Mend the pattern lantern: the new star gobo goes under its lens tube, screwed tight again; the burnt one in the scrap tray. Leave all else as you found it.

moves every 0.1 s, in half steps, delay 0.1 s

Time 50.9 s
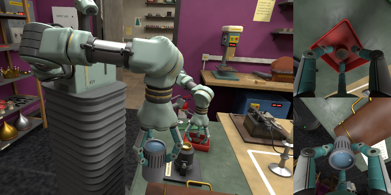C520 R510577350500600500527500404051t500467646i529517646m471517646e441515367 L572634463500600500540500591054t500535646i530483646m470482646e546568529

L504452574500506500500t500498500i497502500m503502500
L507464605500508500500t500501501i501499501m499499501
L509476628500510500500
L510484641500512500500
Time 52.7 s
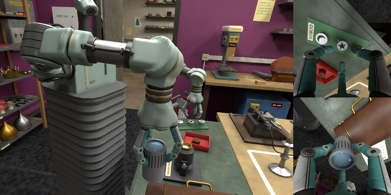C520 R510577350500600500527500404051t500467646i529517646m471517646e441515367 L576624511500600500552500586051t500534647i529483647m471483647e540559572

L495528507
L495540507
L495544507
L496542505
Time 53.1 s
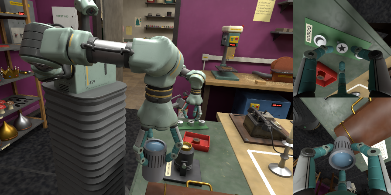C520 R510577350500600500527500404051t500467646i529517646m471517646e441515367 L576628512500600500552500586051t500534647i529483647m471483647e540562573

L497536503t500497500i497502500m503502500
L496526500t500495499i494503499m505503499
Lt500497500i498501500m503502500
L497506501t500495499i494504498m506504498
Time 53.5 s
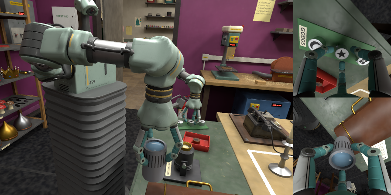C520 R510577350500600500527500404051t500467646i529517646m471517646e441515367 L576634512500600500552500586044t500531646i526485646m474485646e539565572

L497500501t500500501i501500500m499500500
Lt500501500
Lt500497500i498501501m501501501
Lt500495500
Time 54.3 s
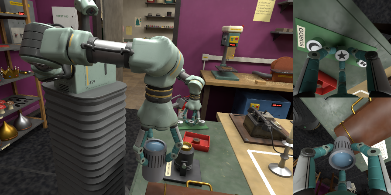C520 R510577350500600500527500404051t500467646i529517646m471517646e441515367 L575635512500600500552500586036t500526646i522487646m477487646e539565572

Lt500491497m511506496
Lt500491497i488507495m511506496
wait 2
L498494499t500492497i489506496
L498490499
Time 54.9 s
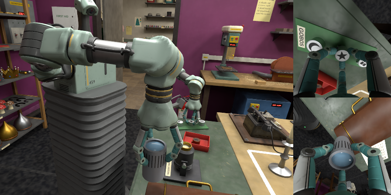C520 R510577350500600500527500404051t500467646i529517646m471517646e441515367 L575635512500600500552500586033t500524646i521488646m478488646e539565572

L498476499
L496462499
L494444493
L490434481
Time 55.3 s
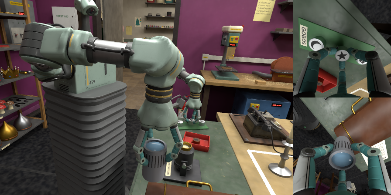C520 R510577350500600500527500404051t500467646i529517646m471517646e441515367 L575631512500600500552500586033t500524646i521488646m478488646e540563573

L482432452500498500500
L474436424499496502500
L465446395501494503500
L460452375502492501500
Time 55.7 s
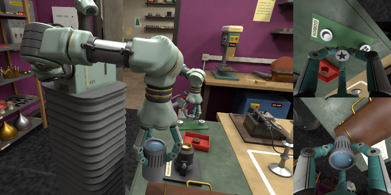C520 R510577350500600500527500404051t500467646i529517646m471517646e441515367 L573621502500600500550500586033t500524646i521488646m478488646e543559567

L456458368500492500500i489507495
L455460365500492500500
L455460365500492500500
L455460365500492500500
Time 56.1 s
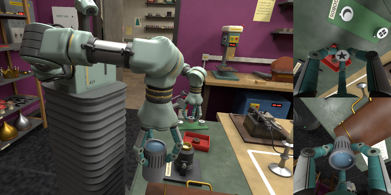C520 R510577350500600500527500404051t500467646i529517646m471517646e441515367 L566615481500600500547500589033t500524646i521488646m479488646e547558549

L457460366500492500500
L455460365498492499500
L457460366498492499500
L455460365498492499500
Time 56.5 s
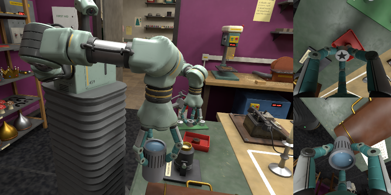C520 R510577350500600500527500404051t500467646i529517646m471517646e441515367 L560609459500600500543500591033t500524646i521488646m479488646e548555529

L457460366498492499500
L455460365500492500500
L455462365500490500500
L455462365498492499500
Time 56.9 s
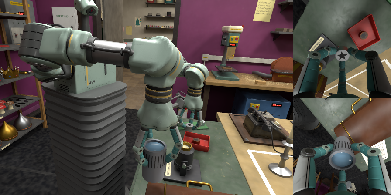C520 R510577350500600500527500404051t500467646i529517646m471517646e441515367 L553603438500600500538500592033t500524646i521488646m479488646e544551507

L457472372498492499500i489508495m510507496
L461480384498492499500
L468496409
L477506436
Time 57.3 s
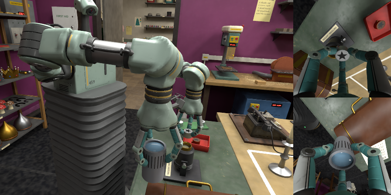C520 R510577350500600500527500404051t500467646i529517646m471517646e441515367 L547600418499600500534500594032t500524646i521489646m478488646e535548488

L486510463
L493508485
L497504497
hold
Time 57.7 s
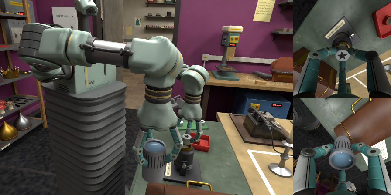C520 R510577350500600500527500404051t500467646i529517646m471517646e441515367 L546602413500600500534500594032t500524646i521489646m478488646e532548482

Li490507495m509506496
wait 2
L496498505500498500500
hold
L498498506
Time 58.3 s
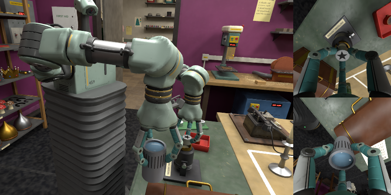C520 R510577350500600500527500404051t500467646i529517646m471517646e441515367 L546602413500600500533500594032t500524646i521489646m478488646e532548482

hold
L499502504
L498508506
L496512505
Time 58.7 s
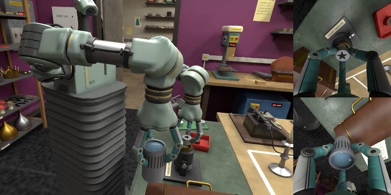C520 R510577350500600500527500404051t500467646i529517646m471517646e441515367 L546603413500600500533500594032t500525646i521489646m478488646e532549482

L498514506
L498516506
L499516504
L499516504
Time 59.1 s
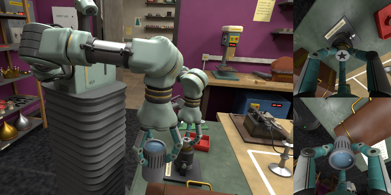C520 R510577350500600500527500404051t500467646i529517646m471517646e441515367 L546606413500600500533500594032t500525646i521489646m478488646e532551483

L499514504
L499510504
hold
Rm532485483 L498502506
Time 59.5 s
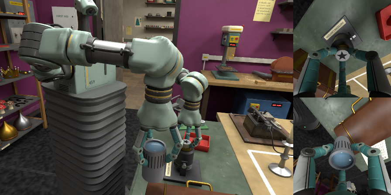C520 R510577350500600500527500404051t500467646i529517646m471517646e441515367 L546608413500600500533500594032t500525646i521489646m478488646e532552483

hold
hold
hold
L499500504500498500500t500496499i495504498m505503498
Ri468485484m532484483 Lt500501500i500500501m501500500
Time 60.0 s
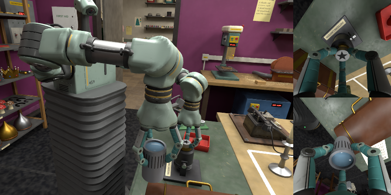C520 R510577350500600500527500404051t500467646i529517646m471518646e441515367 L546608413500600500533500594032t500524646i521489646m478488646e532552483

Lt500502500i501499500m499499500
L499498504500498500500t500503500i502498500m498499500
L499496504t500503500i504498500m497498500
L499492504t500507500i509495500m493496500
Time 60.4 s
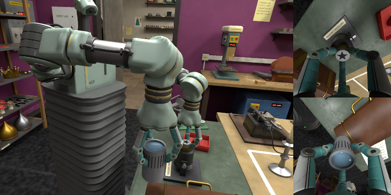C520 R510577350500600500527500404051t500467646i529517646m471518646e441515367 L546608413500600500532500595038t500528646i523488646m476487646e532552482

R501496509 L498478506t500507500i510494500m493496500
R506498517500498500500 L499464508i506496500
R518500541500494500500 L506450524m498498500
R533504566500490500500 L515444540i500499501
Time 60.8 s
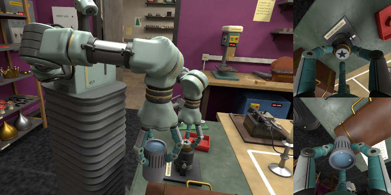C520 R511577352500600500528500404051t500467646i529517646m471518646e441515367 L546604413500600500532500595054t500535646i531483646m470483646e532550483

R548508593500484500500 L529448571
R560512613500480500500 L541456595
R567514626500478500500 L550466615
R571516634501476498500 L555472626
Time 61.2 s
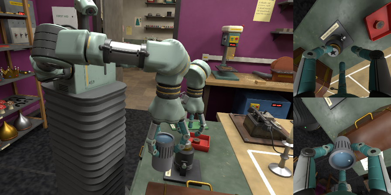C520 R520579367500600500537500407051t500467646i529517646m471518646e449515372 L552597425500600500532500595054t500535646i531482647m470483646e540546495

R573518635501476498500 L555474630
R572516632501476498500 L556472633e538494613
R572516632500478500500i467486484m531483483 L556472633
R572516632500478500500 L558474634500502500500
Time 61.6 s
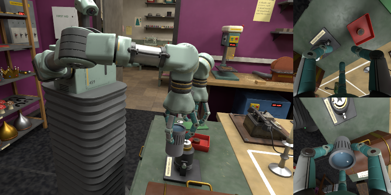C520 R530582385500600500547500412051t500467646i529517646m471518646e457516378 L560594443500600500532500595054t500535646i531482647m470483646e545544510

R569516629500478500500 L558474634
R564518623501478498500 L558474629
R553520604501482498500 L551476618
R538520579501486498500 L541480599
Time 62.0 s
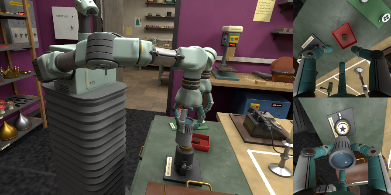C520 R543586407500600500559500419051t500467645i529517646m471517646e473520393 L570590466500600499533501595054t500535646i531482647m470483646e549542533

R521516546 L527484570
R509510523 L515488540503500499500
R500504506500498500500 L504492517
hold
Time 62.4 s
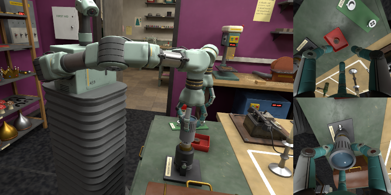C520 R546588413500600500561500421051t500467645i529517646m471517646e476522398 L574588475500600500533500595054t500535646i531482647m470483646e549540540

hold
hold
hold
hold
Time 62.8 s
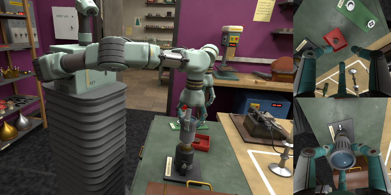C520 R546589413500600500562500421051t500467645i529517646m471517646e477522398 L575588476500600500533500595054t500535646i531482647m470483646e549540541

hold
R493496495
R492496493 L494496498
hold
hold
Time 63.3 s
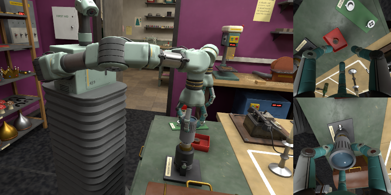C520 R546589413500600500562500421051t500467645i529517646m471517646e476522398 L574588476500600500533500595054t500535646i531482647m470483646e549540540

hold
hold
R494506500503500497500t500522492i468484485m532484484 L496498499
R491516496506500496500
R490524494509500493500
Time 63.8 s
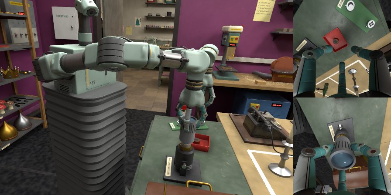C520 R545590413501600501562501421051t500467646i529517646m471518646e476523396 L574588476500600500533500595054t500535646i531482647m470483646e549540540

R489524489511500494500
R491522490511500494500
R491520490511500494500
R493516495
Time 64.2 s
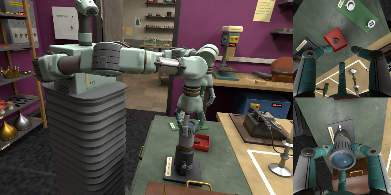C520 R545594411504600507562503421051t500467646i529517646m471518646e473526391 L574588475500600500533500595054t500535646i531482647m470483646e549540540

R494512500505500498500
R497504503
R498500506
R500500506497500501500
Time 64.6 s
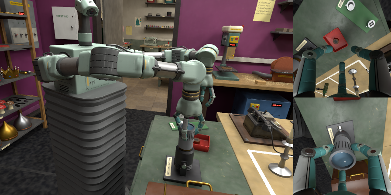C520 R545596411505599509562504422051t500467646i529517646m471518646e473528390 L574588475500600500533500595054t500535646i531482647m470483646e549540540

R499500508
R500502506492500503500
R498502506490500503500
R498502506490500505500
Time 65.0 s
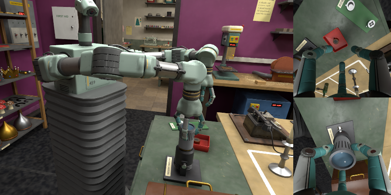C520 R545596412504600507562503421051t500467646i529517646m471518646e474528391 L574588475500600500533500595054t500535646i531482647m470483646e549540540

R496502505490500505500
R496502505490500503500
R497502503492500503500
Ri466485483
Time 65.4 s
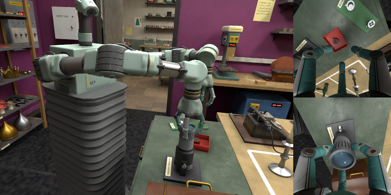C520 R545597413502600501562500421051t500467646i530517647m472518646e476527395 L574588476500600500532500595054t500535646i531482647m470483646e549540540

R496502499497500501500
hold
hold
hold
R496502499500550500500
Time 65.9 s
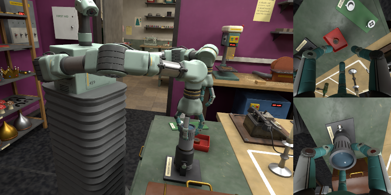C520 R545597413501600500562499421051t500467646i530517646m472518646e476527396 L574588475500600500533500595054t500535646i531482647m470483646e549540540

R496502499500598500500
R496502499500640500500
R497502497500656500500
R495502496500662500500
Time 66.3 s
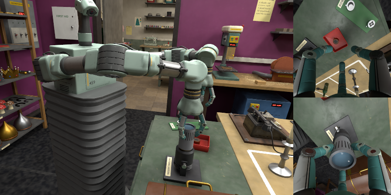C520 R546597413501600500518499402051t500467646i530517646m472518646e477527396 L574588475500600500533500595054t500535646i531482647m470483646e549540540

R495502496500664500500e509518504
R495502496500666500500
R496502494500666500500
R493502495500666500500
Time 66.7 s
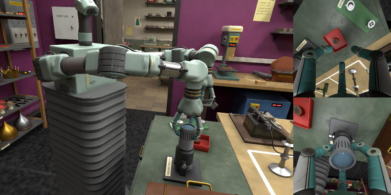C520 R546597413500600499445499416051t500467646i530517646m472518646e477528396 L574588475500600500533500595054t500535646i531482647m470483646e549540540

R493502495500664500500
R493502495500664500500
R491502495502664501500
R491502495502664501500
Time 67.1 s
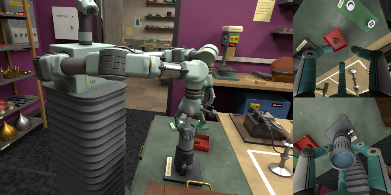C520 R546597413500600499401500489051t500467646i529517646m471518646e477530395 L574588476500600500533500595054t500535646i531482647m470483646e549540540

R491502496502666501500
R491502496500666500500
R491502496500666500500
R490500498502664501500e503524497
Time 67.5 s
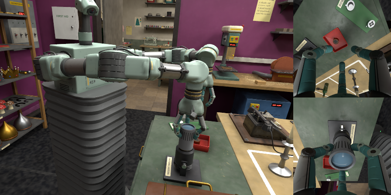C520 R546597413500600500437500578051t500467646i529517646m471518646e477531394 L574588475500600500533500595054t500535646i531482647m470483646e549540540

R490500498502664501500e505528498
R492502499502664501500
R492502499502664501500
R491500501500664500500
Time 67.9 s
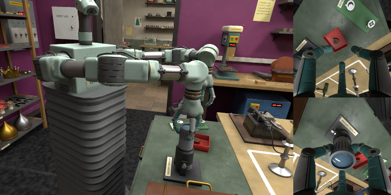C520 R545597413500600501519499598051t500468646i528518646m470518646e476535393 L574588475500600500533500595054t500535646i531482647m470483646e549540540

R493502502500658500500t500516494i475488489m525487489 L496496500
R494502500500618500500t500505499i491495498m509495498
R494502500502570501500t500499500i501500500m499500500
Rt500498500i502501500m499501500
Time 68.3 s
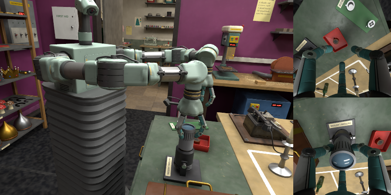C520 R545597413500600500579499561052t500468646i529518646m470518646e476536393 L574588475500600500533500595054t500535646i531482647m470483646e549540540

Rt500496500i502501500m498501500
Rt500495500i503501500m497501500
Rt500495500i505502500m496501500
Rt500496501i504501500
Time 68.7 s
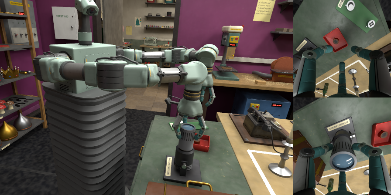C520 R545598413500600501586499550060t500463646i532520646m466520646e476537392 L574588475500600500533500595054t500535646i531482647m470483646e549540540

Rm499500500
R496496500498474499500
R496496499499428497500t500499500
R496496499499382497500
